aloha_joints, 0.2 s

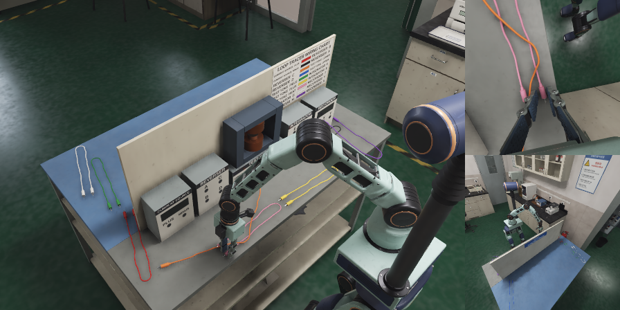R joints -42 47 0 100 6 31 -57, 408 350 842, 0 6 -100, -100 -6 0, 24. Torso joints 399. Base. Camera -190 854 2096, 53 -47 -70, -66 -75 0
[-0.726, 0.814, -0.008, 1.752, 0.107, 0.540, -0.997, 0.17, 0.399, 0.000, 0.000, 0.000]

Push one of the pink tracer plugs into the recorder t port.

[-0.723, 0.814, -0.011, 1.758, 0.103, 0.539, -0.999, 0.17, 0.398, 0.000, 0.000, 0.000]
